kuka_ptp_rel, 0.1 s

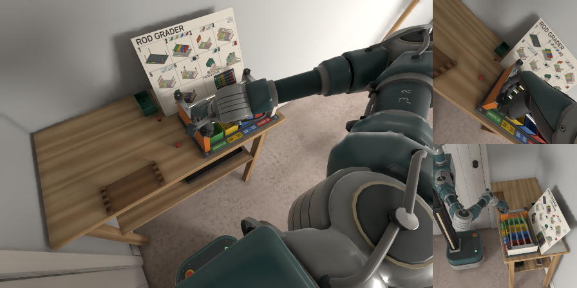R joints 92 73 -114 134 -142 57 -108, 433 -195 134, 0 0 -100, 99 12 0, 22, tips 14 27 124, 24 64 125, 6 64 126, -9 40 59, -21 39 54. Torso joints 707. Base. Head -32 59. Camera 109 -41 633, 44 -27 -85, -53 -85 0

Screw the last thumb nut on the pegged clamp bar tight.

PTP_REL {A1 -1.36, A2 -3.81, A3 1.41, A4 -0.21, A5 0.95, A6 8.52, A7 10.88}
GRIP(6.6)
SET_thumb({thumb_x 1.1, thumb_y 2.1, thumb_z 0.0})
SET_index({index_x 0.0, index_y -1.8, index_z 0.0})
SET_middle({middle_x 0.6, middle_y -1.0, middle_z 0.0})
SET_ring({ring_x 0.1, ring_y 0.8, ring_z -1.5})
SET_little({little_x -0.5, little_y 1.0, little_z -1.2})
SET_torso({t1 1.2})
